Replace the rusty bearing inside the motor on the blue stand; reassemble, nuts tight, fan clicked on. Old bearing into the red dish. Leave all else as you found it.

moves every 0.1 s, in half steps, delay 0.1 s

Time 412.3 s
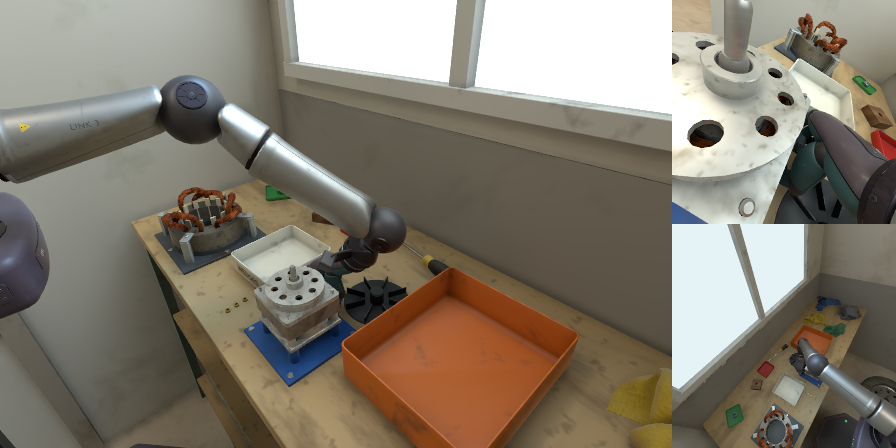C531 R486634395486598486429500570007t517531607i518563608m506543574r490540566l479539560e445533394

Ri501495500
Ri500495500
Rt500498500i500499500
R498502499t500499498i500498498r500500499l500500499
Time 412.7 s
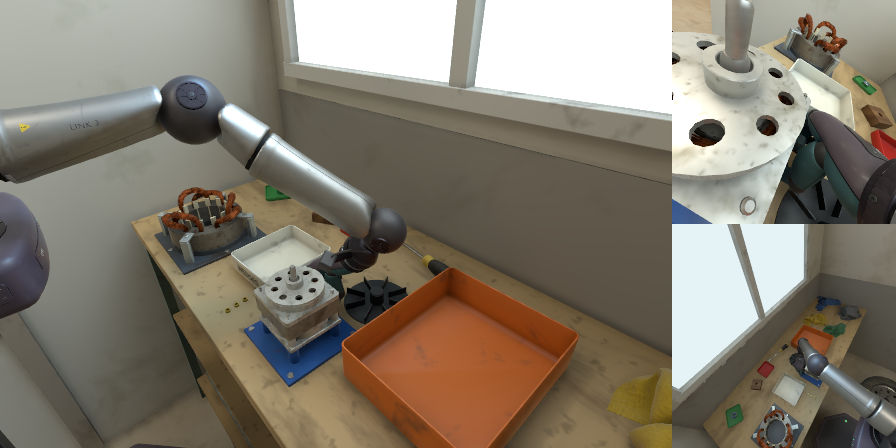C531 R486634395486598486429500570000t517535607i519557608m506543574r490540566l479539560e445533394

Rt501502498i501497498m500500497r500500497l500500497
R498500499l501500497
Rt500503499m500500497r500500497
Rt500503499i500497499m500500497r500500497l501501498
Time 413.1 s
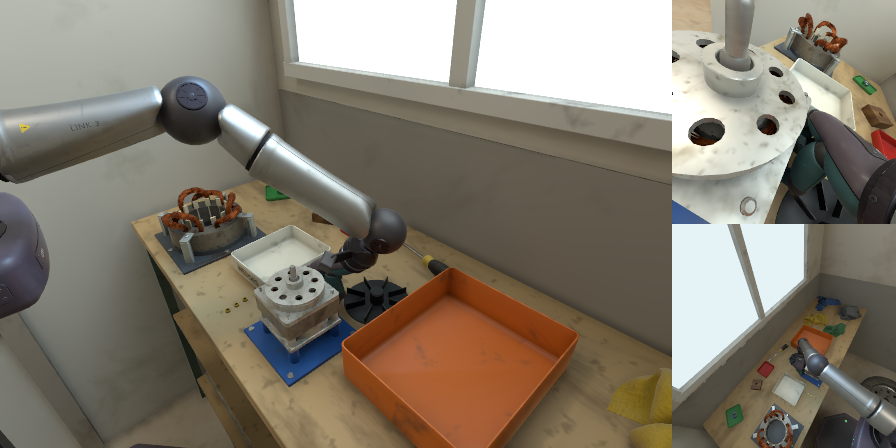C531 R486634395486598486429500570000t518535605i519556607m506544572r490540564l479539557e445533394

Rm500500497r500500497l500500498
Rt500503499i500496499m500500497r500500497l500500498
Rt500504499i501496498m500500497l500500498
Rm500500497r500501498l500501498
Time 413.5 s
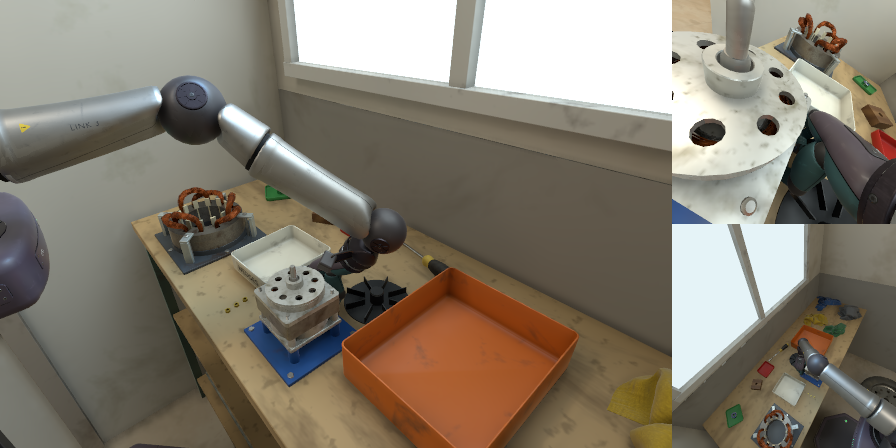C531 R486634395486598486429500570000t518535606i519556608m506544568r490540561l479539555e445533394

Rt500503499i500497498r500501498
R498498499t500502499i500498499m500501499l500501499
R498496499m500500501r499501500l500500501
R500490500m500500502r499501501
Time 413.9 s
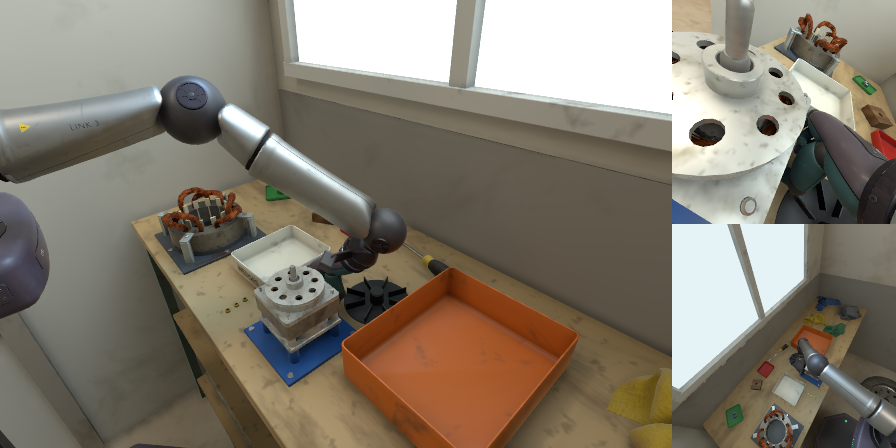C531 R486634395486598486429500570000t518535606i519556608m507544565r490541558l479540553e445533394

R501486503
R505478504
R506472505
R508466506
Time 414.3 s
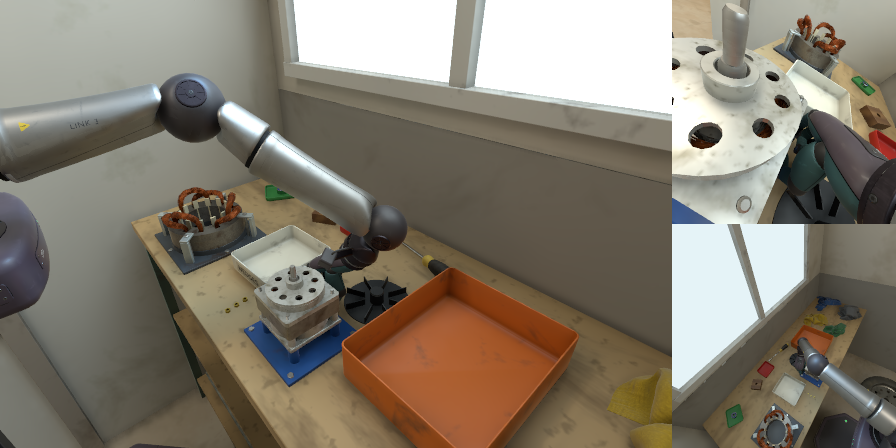C531 R486632395486598486429500570000t518535606i519556608m507544567r490542559l478540554e445532394

R509460509
R511454509
R513450510
R511450509
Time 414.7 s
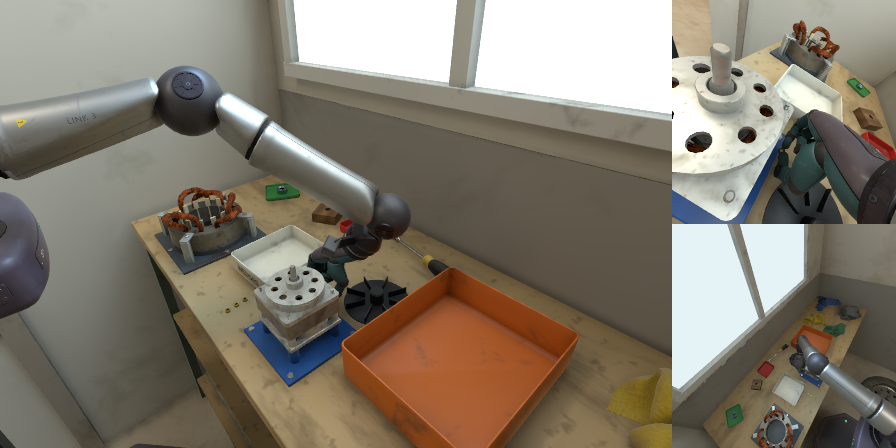C531 R488627396486598486429500570000t518535606i519556608m507544567r490542559l478540554e444530394

R511454509
R506464507
R503478503
hold
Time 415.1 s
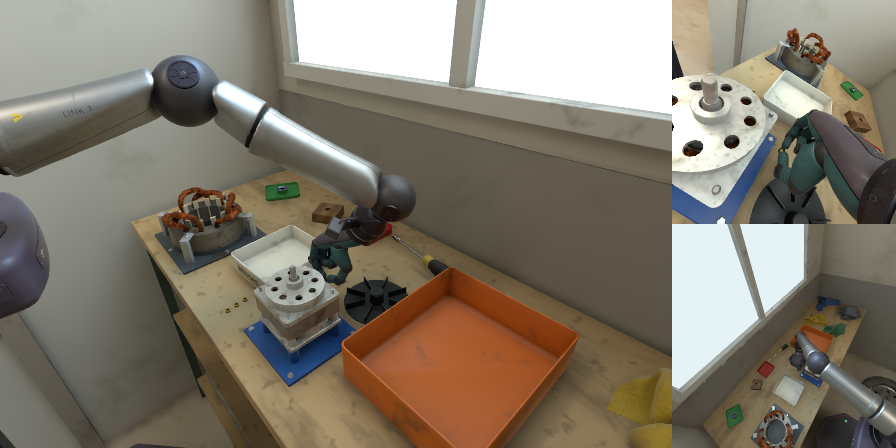C531 R490620398486598486429500570000t518535606i519556608m507544567r490542559l478540554e444526394

hold
hold
hold
R499470497
R496438498500502500500
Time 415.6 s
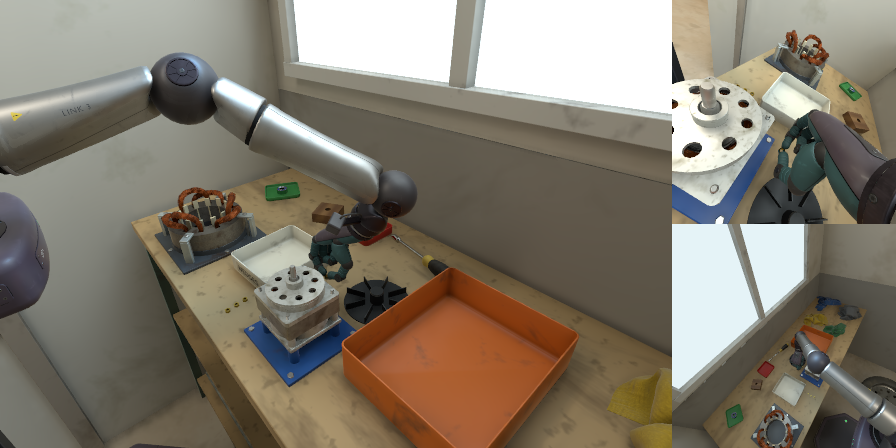C531 R490619398486598486429500570000t518535606i519556608m507544567r490542559l478540554e444526394

R488396497500516500500
R476376496500536500500
R456396491500570500500
R438432487500598500500
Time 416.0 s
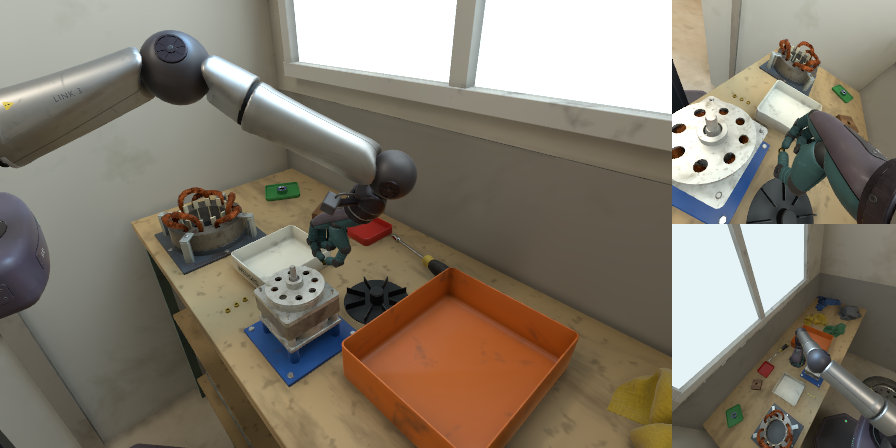C531 R489607398485598487433500575000t518535606i519556608m507544567r490542559l478540554e441516395

R424468483502620501500
R416488482502630501500
R412496480501634503500t500502500i501497499m500500501r500500501
R411498479499636502500i501496498
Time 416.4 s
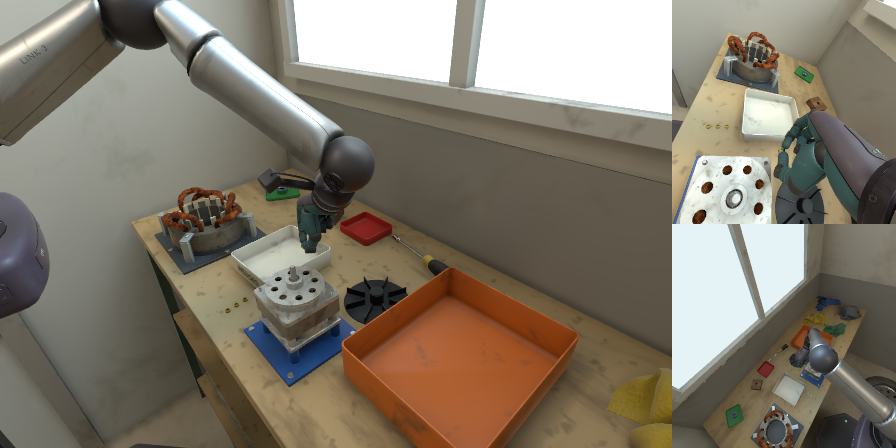C531 R480599397481598497482499598000t518535606i519556608m507544567r490542559l478540554e432498397

R411498479499636502500t501503499m500500499r500500499
R411500479499636502500t500504499i500496498l501500499
R409500478499636502500t500505498m500501498r500501498l500501498
R407500477499636502500m500501498r500501498e389434526
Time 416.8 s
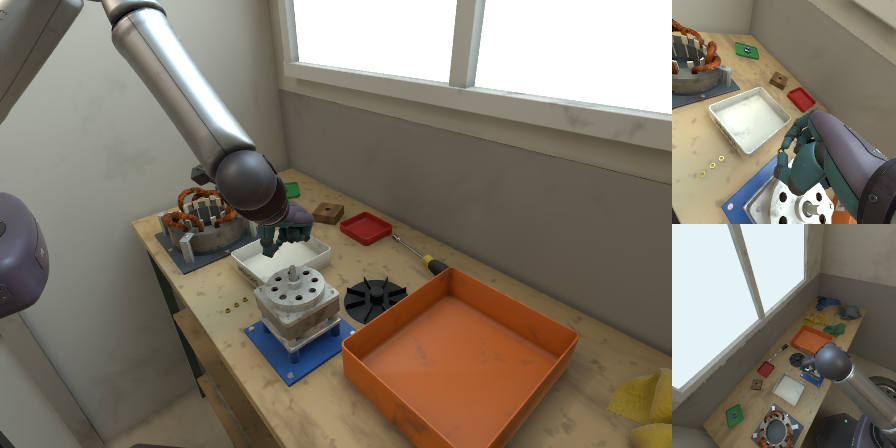C531 R468599395484598511550499586000t518534607i519555608m507544567r490541559l478540554e420483398

R406500479499636502500i501496498m500501498r500501498e375448542
R405500477499634502500e357466558
R407502477497634501500e336482570
R407502477497632501500e315502578
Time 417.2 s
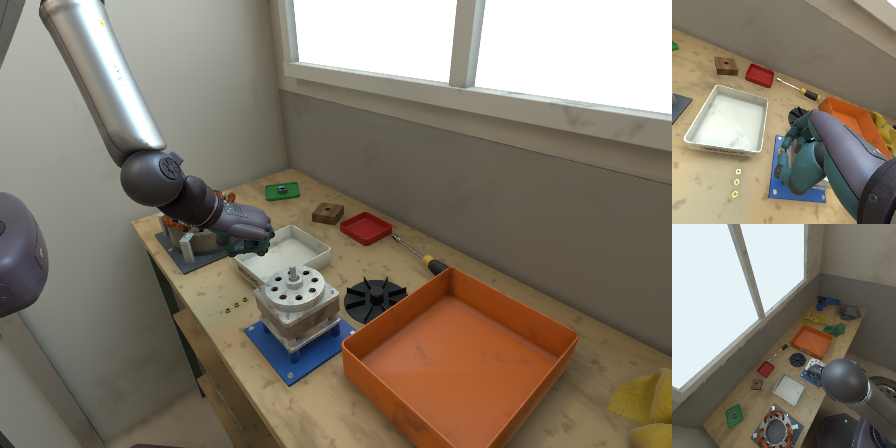C531 R455599393494598520594499533000t517535607i519555608m507545564r490542557l478541552e402474403

R410512481500628500500e302532588
R414526485500622500500e304564593
R432552491501600498500e345594594
R450576495501576498500e398610590
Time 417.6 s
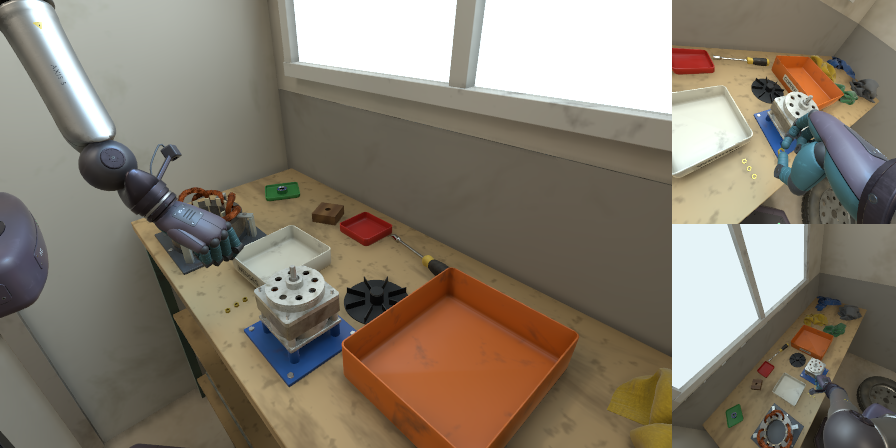C531 R442600390506598519594500467000t517535607i519555608m507545564r490542557l478541552e375476415

R470588498501548498500e455612579
R486590498500526500500
R495586498t501505498
R497582497t501504498
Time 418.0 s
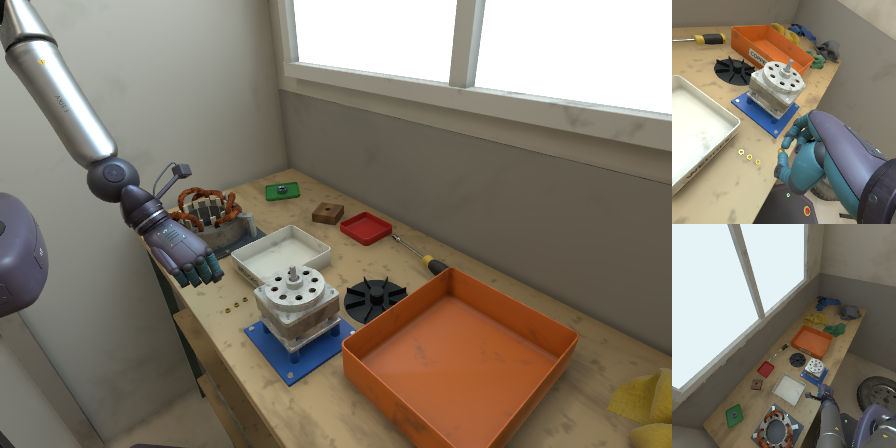C531 R436612389513598516578500438000t517535607i519555608m507545564r490542557l478541552e364492428

R499580497t501503499i500497499m500499501r500500501l501500501
R499578497m500499502r500499502l501499501
R499572497t500503498m500499503l501499502
R499566497r500499502
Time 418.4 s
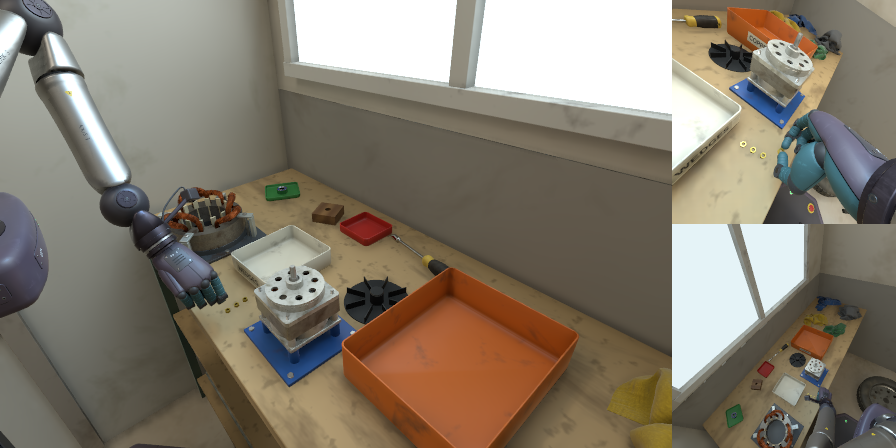C531 R436624389513598515577500436000t518535607i519555608m507544565r490542558l478541553e368504434

R499554497
R499542497
R499526497
R499514497
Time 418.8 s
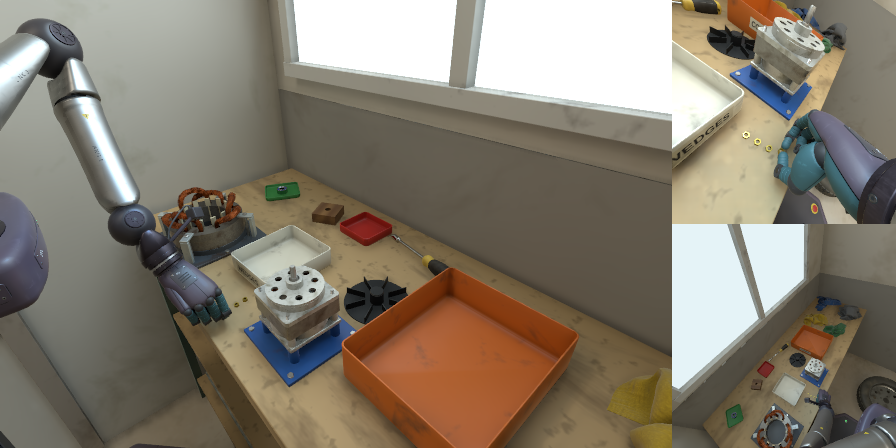C531 R435633389513598515577500436000t517535606i519555609m507544567r490541560l479540554e371514437

hold
hold
hold
hold
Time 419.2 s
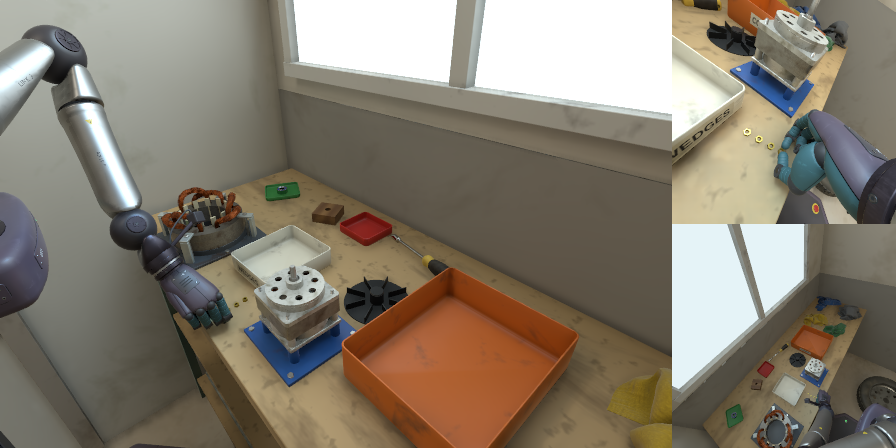C531 R435635389513598515577500436000t517535606i519555609m507544567r490541560l479540554e371516438

hold
hold
R502500496
hold
hold
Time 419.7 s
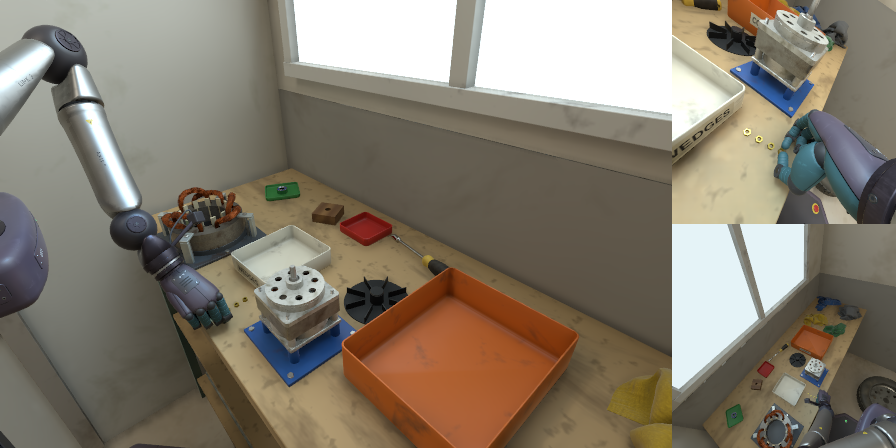C531 R435635389513598515577500436000t517535606i519555609m507544567r490541560l479540554e371516438

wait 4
R501502498
hold
R501504498
hold
R501500498i501497498
hold
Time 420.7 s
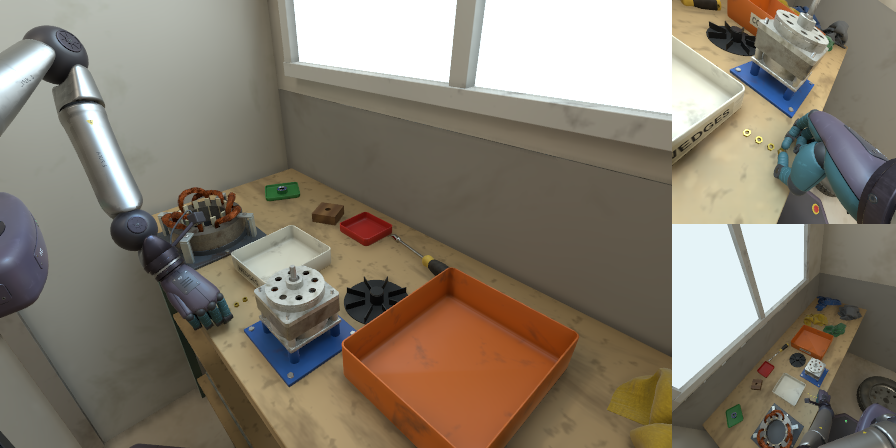C531 R436635389513598515577500436000t517535606i519555608m507544567r490541560l479540554e372516438

Rt501504499m500500499r500501499
Rl500500499
hold
hold
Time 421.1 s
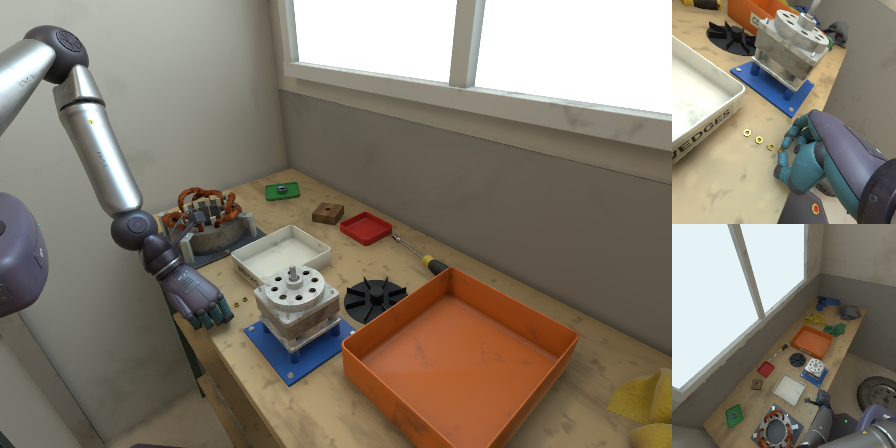C531 R436635389513598515577500436000t518535606i519555608m507544567r490542560l479540554e372516438

hold
Rt500502499i500498499
Rt500499500i500501500
Rt500497500i500503500
Rt500495500i500505500
Rt500496500i499507500m500500502r500499501l500500501
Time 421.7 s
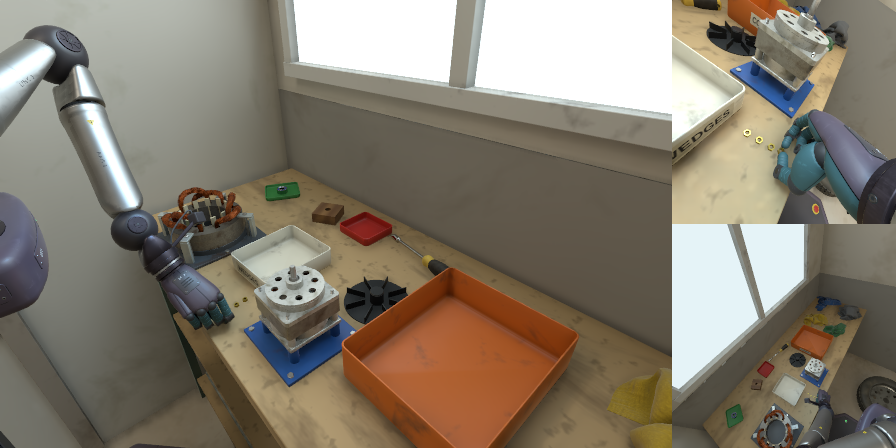C531 R436636389513598515577500436002t518533606i519557608m507544566r490542559l478540553e372516438

R499498497t500499500m500500505r500498503l500500503
Rm500500506r500498504
Rm500500505r500498503l500500503
Rr500500502
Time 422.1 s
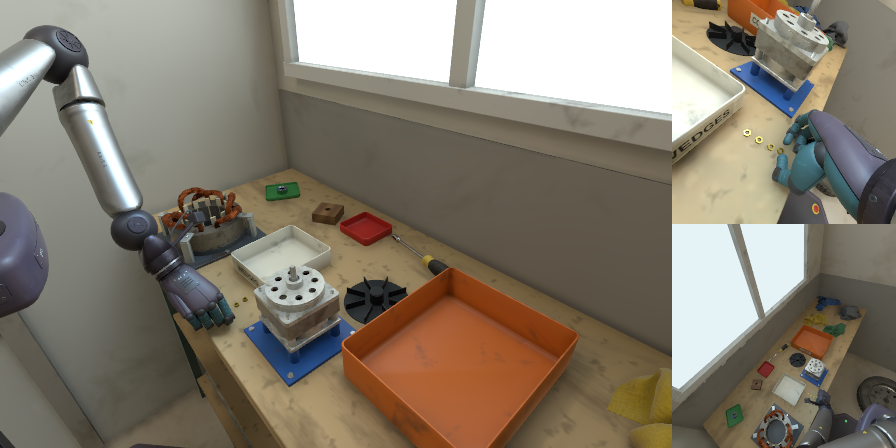C531 R436635389513598515577500436007t518531606i518563608m507543571r490540562l478540556e372516438

Rm500500502r500500502l500500502
R499488497
R499470497r500500502
R499446497l501499501
R499426497l501499501
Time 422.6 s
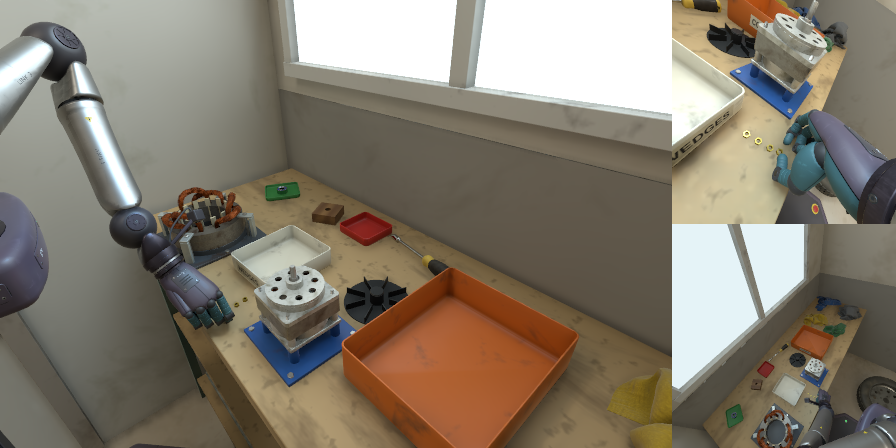C531 R436633389513598515577500436007t518531606i518563608m507543574r490540565l478540558e371515437

R500420496
R500426496500502500500
R500446496
R501468498
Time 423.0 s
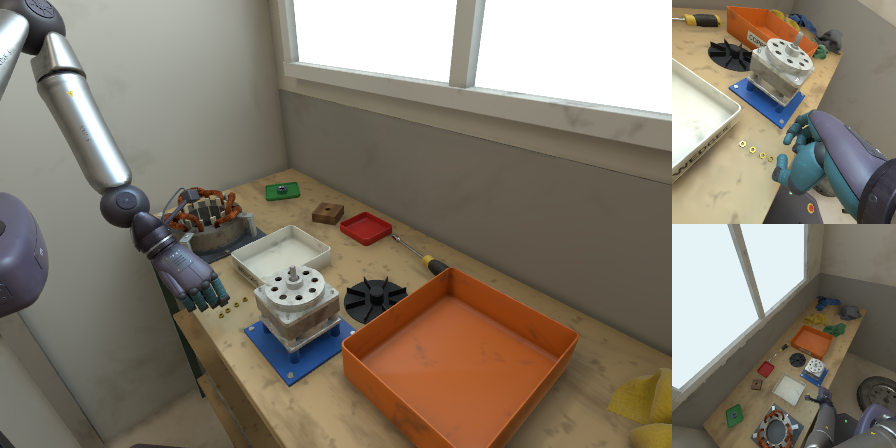C531 R436622389513598515577500436007t518531606i518563608m507543574r490540566l479539559e369503434

hold
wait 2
R499498497
hold
Rt500499502i499502502m499500501
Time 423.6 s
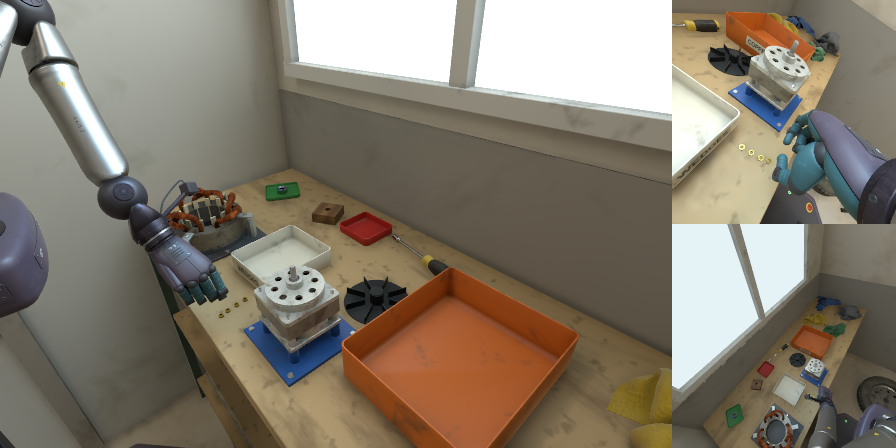C531 R436619389513598515577500436007t518531606i518563608m507543574r490540566l479539559e367499432

Rt500491511i499511512m499501514
Rt501475518i499526517m498517537
Rt499466515i503536513m498541547
Rt499468506i505529504m501553535
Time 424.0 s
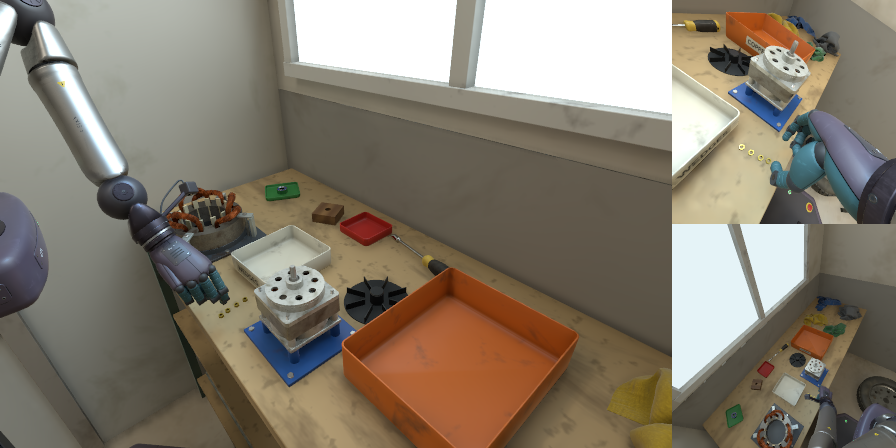C531 R436619389513598515577500436036t518516621i517582624m505550601r490540566l479539559e367499432

Rt497479500i506515499m502546515
Ri504505498m502528502
hold
hold
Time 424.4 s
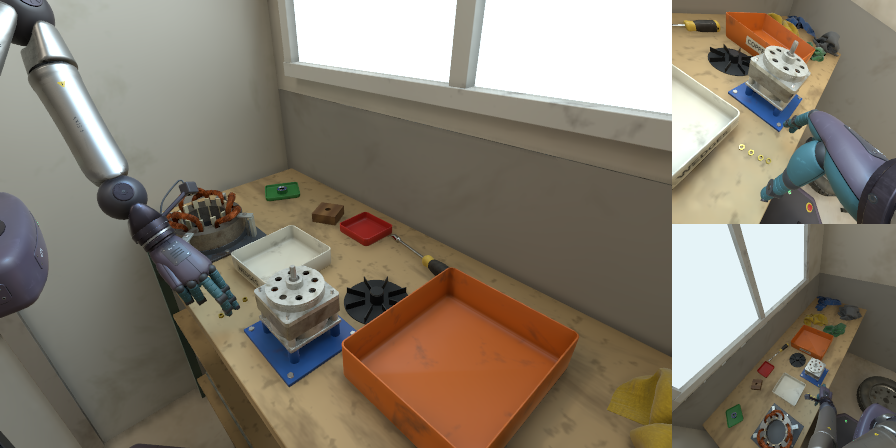C531 R436619389513598515577500436096t515489623i523604625m506604626r490540566l479539559e367499432

R499494497t500502501i501500500m500499500
R499470497t500516501i501491500m500488500
R501438498t500511501
R501396498t500512500i500492499m500488500
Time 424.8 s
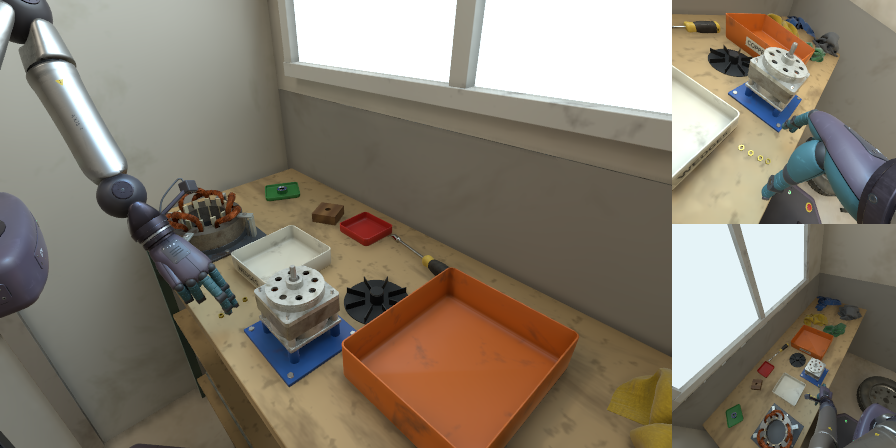C531 R436617389513598515577500436088t515495624i524596627m506599625r490540566l479539559e367498431

R503364497t500505499i500492499m500488500
R519346491499500502500t500504499i500489500m500488500
R542346484496500505500t500510500i500488500m500488500
R583374472492500507500t500511500i500490500m500494500
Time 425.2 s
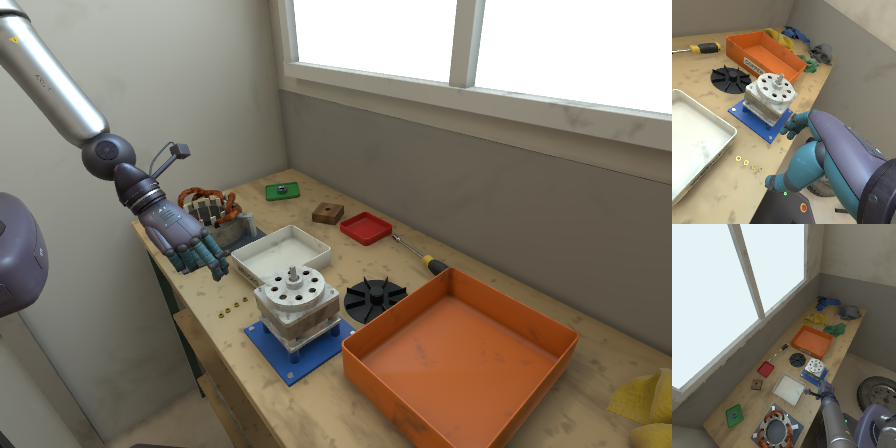C531 R437598389513598515577500436065t515505625i524584626m506584625r490540566l479539559e357482421

R621408461488500512500t500509500i500495500m500495500
R651446452483500512500t500498500m500498500
R666472448483500514500t500502499i500496499m500494499r500501499l500500499
R665490447483500512500t500503500i500499500m500498500r500501500l500500501e663510495
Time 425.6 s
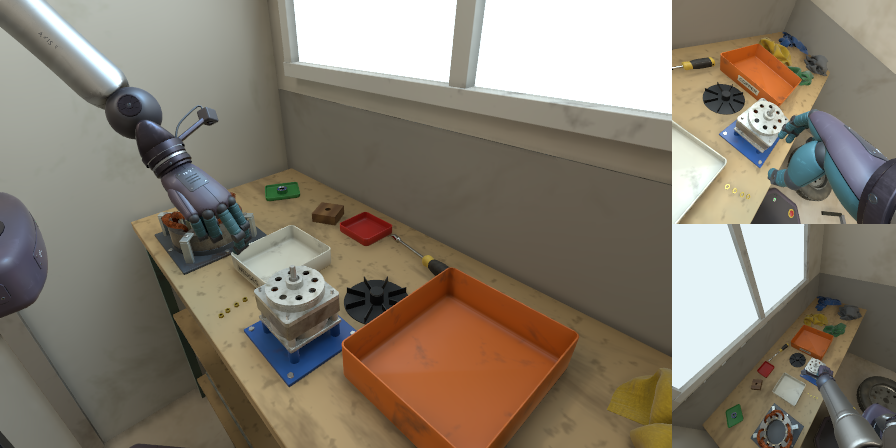C531 R454584384507599509577500436051t515512625i524577626m506578625r490540566l479539559e364471411

R652502451485500513500
R610520460490500508500t500503500i500500501m500499500l500500501
R567538473i500501500m500501500
R528536486m500501500
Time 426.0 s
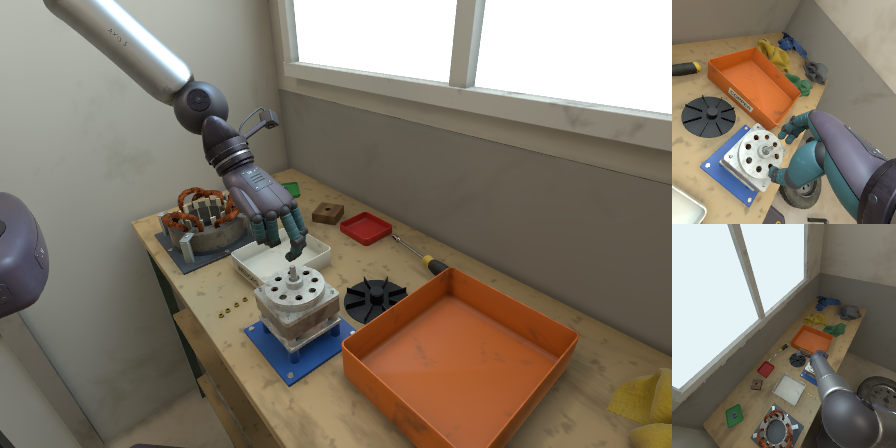C531 R474584378501600502577501436045t515516625i524576626m506576625r490541566l479539560e387473410

Rm500501500
hold
hold
R501502498500500500500
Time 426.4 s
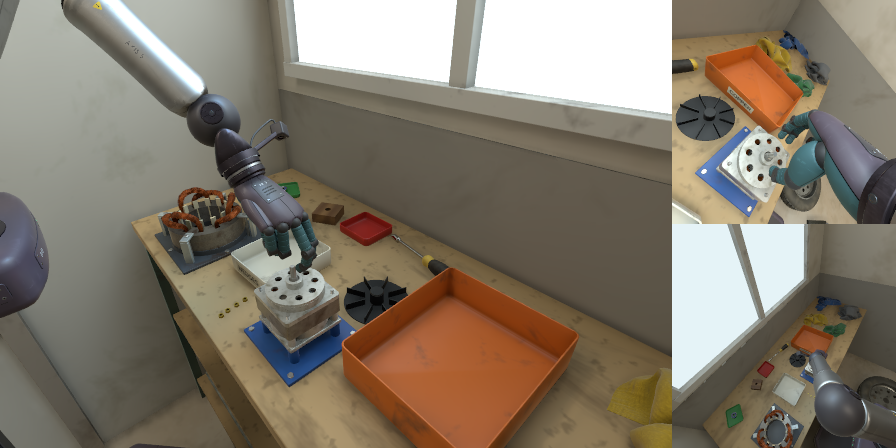C531 R478589376500600501577500436045t515517624i524577625m506577625r490541566l479539560e393477411

hold
hold
R498518499
R498536499
R498552499498500499500
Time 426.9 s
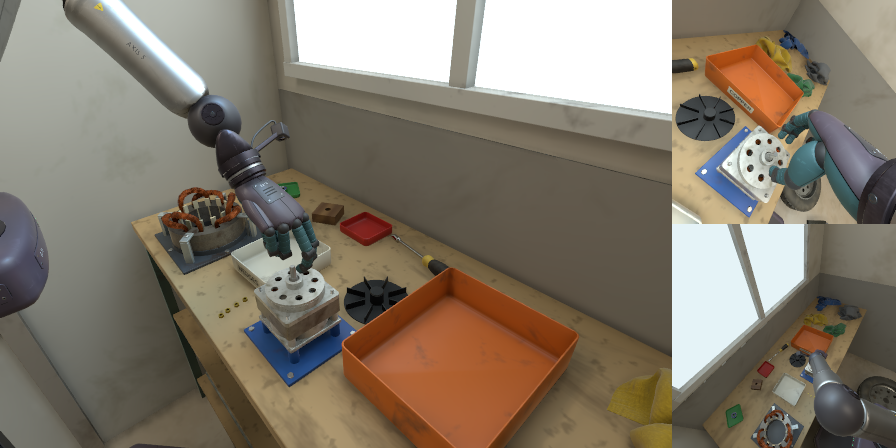C531 R478589376500600500577500436045t515517624i524577625m506577625r490541566l479539560e393477412

R499554497
R498548499
R499538497
R499524497
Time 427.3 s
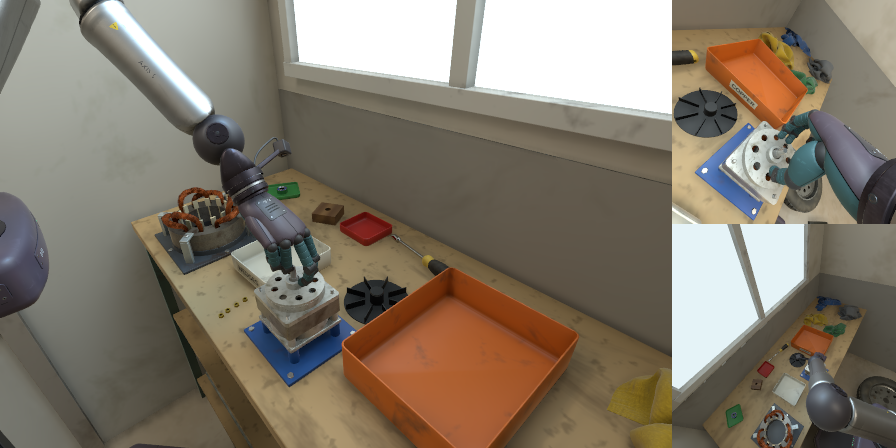C531 R478597377500600499577500436045t515517624i524577625m506577625r490541566l479539560e397483415

hold
hold
hold
hold
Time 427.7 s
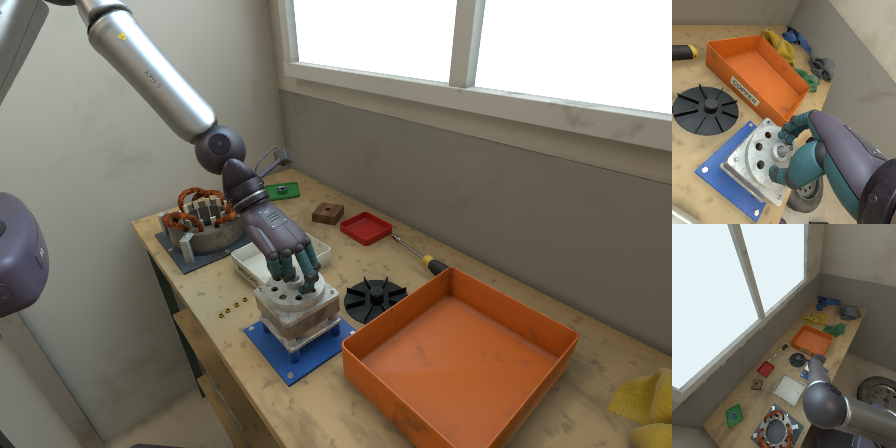C531 R478600376500600500577500436045t515517624i524577625m506577625r490541566l479539560e398485416

Rt500505500i500495500m500495500
hold
Rt500505500i500495500m500495500
Rt500504500i500495500m500495500
Rt500504500i500495500m500495500
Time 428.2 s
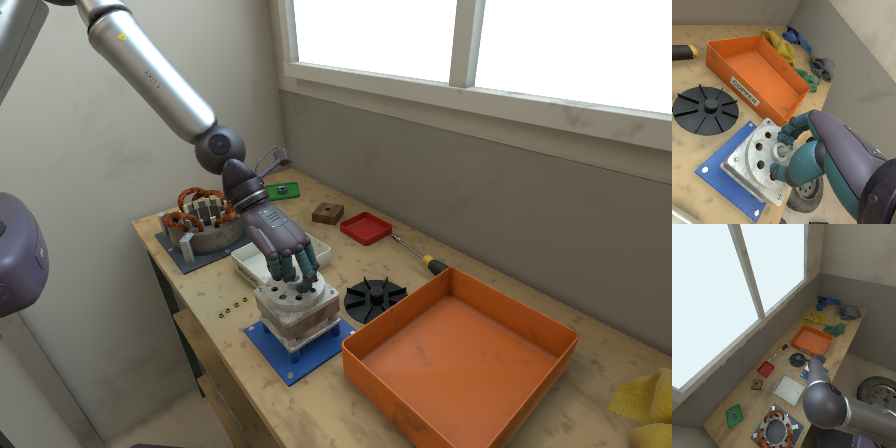C531 R478600376500600499577500436035t515522624i524572625m506571625r490541566l479539560e398485416

Rt500504500i500495500m500495500
Rt500504500i500495500m500495500
Rt500504500i500495500m500495500
Rt500505500i500499500m500499500
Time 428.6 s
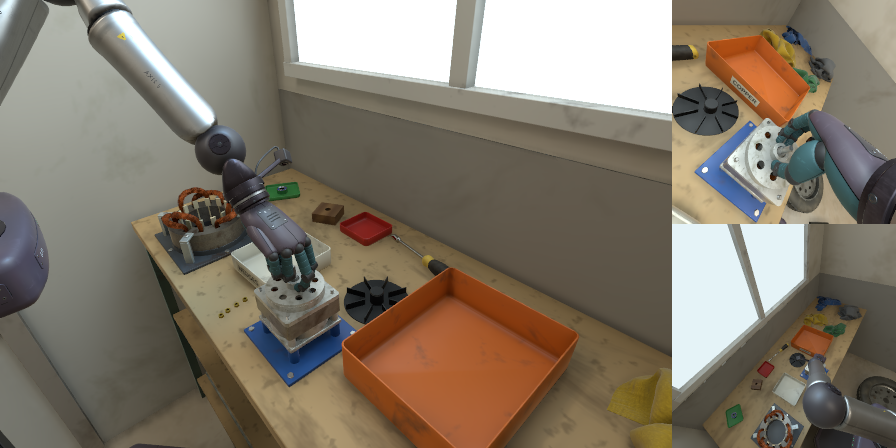C531 R478600376500600499577500436025t515526625i524566626m506566626r490541566l479539560e398485416

Rt500508498i499496499m500497499l500500499
Rt501516495i499492497m500493497r500500497l500500497
Rt502523492i498488496m500489495l501500497
Rr500500497
Rt502522493i498487497m499489496r500500497l501501497
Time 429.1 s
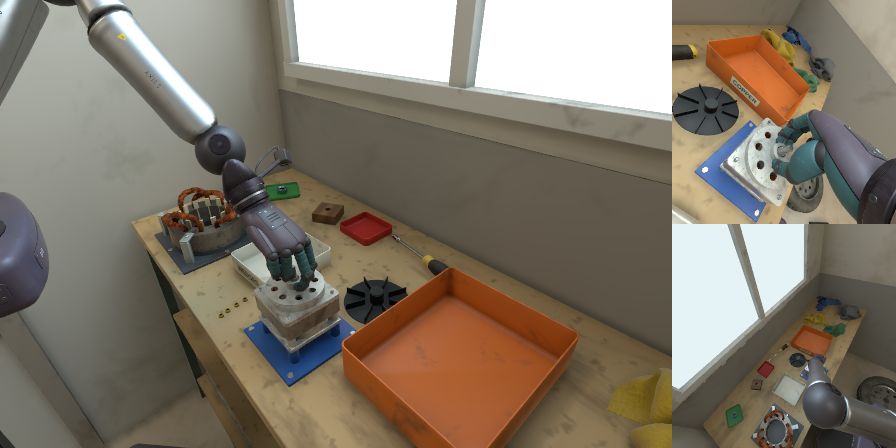C531 R477600376500600499577500436021t515529624i524565625m506564625r490541563l479539557e398485416

hold
Ri498487496r500500497
Rr500500497l500500498
hold
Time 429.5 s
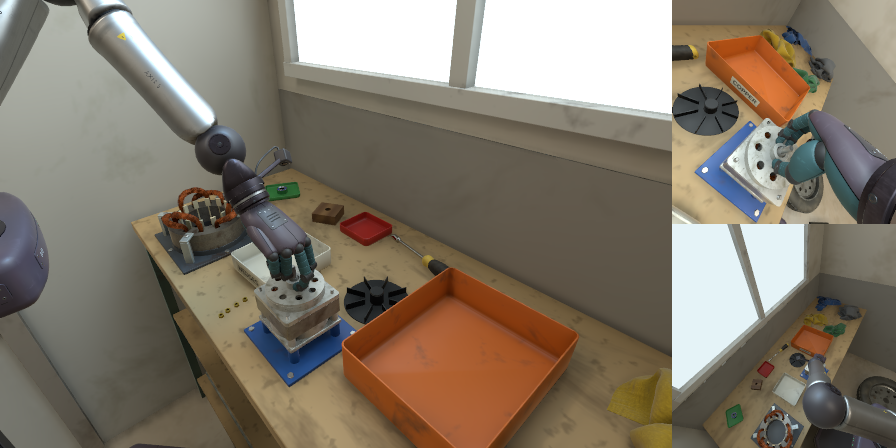C531 R478600376500600499577499436021t515528624i524564626m505563625r490541560l479540555e398485416

Rr500501497l500500498
hold
R499496497
R501494498r499501499l500501499
R501490498
R501486498
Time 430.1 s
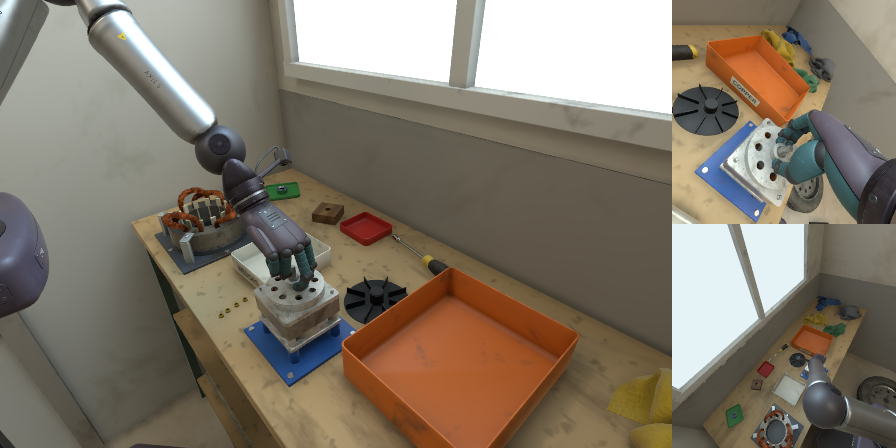C531 R478600376500600499577500436021t515528624i524564625m505563625r490542557l479540552e398485416

R499482497
R499478497
R498474499
R498472499
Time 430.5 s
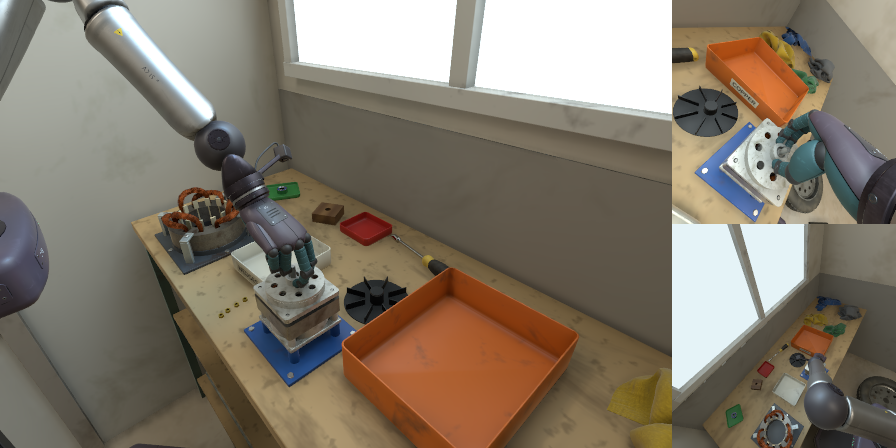C531 R478598376500600499577500436021t515528624i524564625m505563625r490542557l478541552e397483416

R499468497
R499464497
R499460497
R499454497
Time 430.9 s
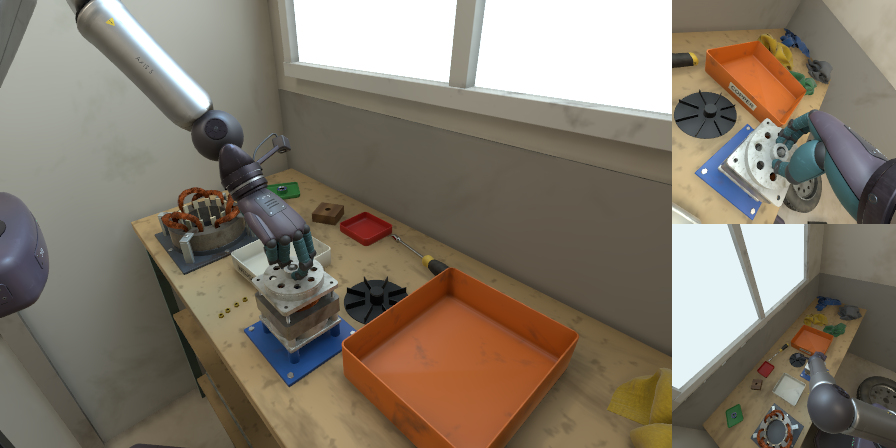C531 R478594376500600500577500436021t515528624i524564625m505563625r490542557l478541552e395481414

R499450497
R499448497
R499446497
R499450497
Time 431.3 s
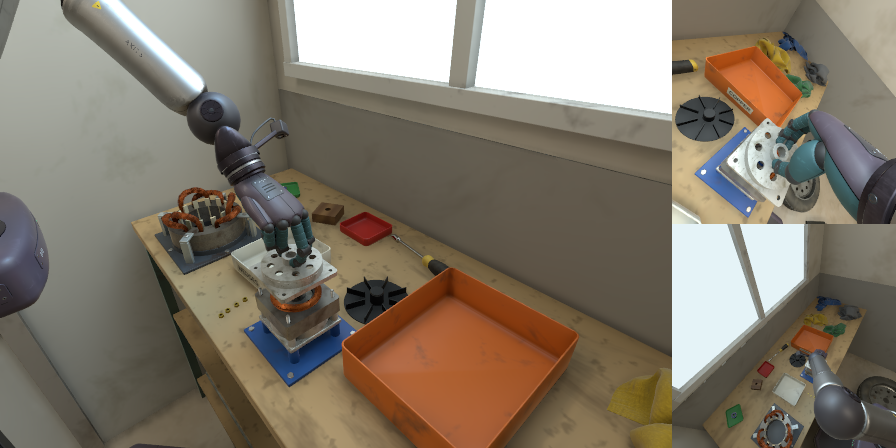C531 R478587377500600499577500436021t515528624i524564625m505563625r490542557l478541552e391477412

R499460497
R499472497
hold
hold
